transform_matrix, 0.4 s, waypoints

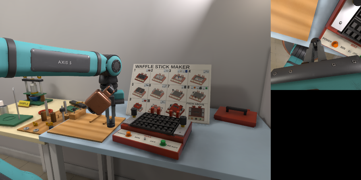R 272 -112 85, 0 1 -100, 33 -94 -1, 10. Camera -349 -310 368, 96 14 -24, 14 -99 -2
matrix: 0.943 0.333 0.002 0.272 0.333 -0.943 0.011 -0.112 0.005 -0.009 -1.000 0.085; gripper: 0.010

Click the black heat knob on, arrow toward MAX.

matrix: 0.988 -0.154 -0.001 0.245 -0.154 -0.988 -0.001 -0.215 -0.001 0.002 -1.000 0.082; gripper: 0.000
